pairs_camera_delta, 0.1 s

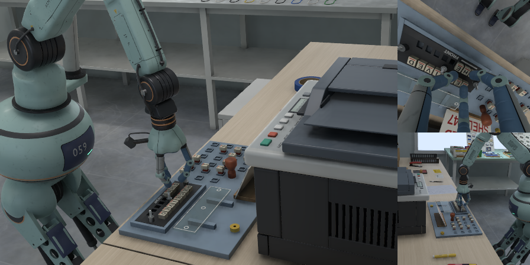R -67 115 1528, 11 89 45, 42 -45 79, 26, tips 0 -21 146, 19 10 146, -19 11 147. Base. Camera 811, -9 -90 -42

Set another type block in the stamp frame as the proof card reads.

position x=+32 y=-24 z=+20 rotation rx=-0.2 ry=-0.1 rz=+0.4 grip=-1 thumb thumb_x=+0 thumb_y=+0 thumb_z=+0 index index_x=-1 index_y=+0 index_z=+0 middle middle_x=+0 middle_y=+0 middle_z=+0 | base forward=+0 left=+0 turn_left=+0.0
